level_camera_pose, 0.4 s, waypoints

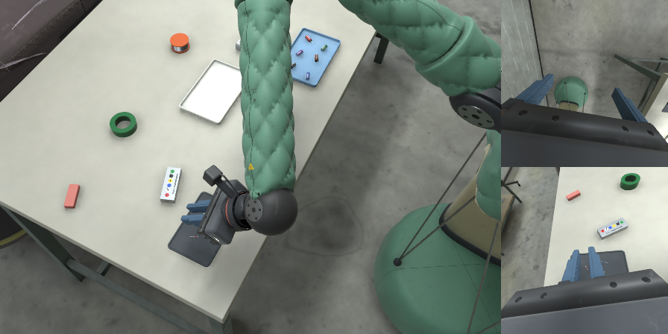R -113 830 395, -71 65 26, 34 0 94, 16. L 277 686 -1, 0 100 0, -80 0 59, 110. Camera 922, 0 86 52, 100 0 0
R472708349429565526534500594016 L569672250500600500420500559110

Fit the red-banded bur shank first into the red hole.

R475724346413550496495500600016
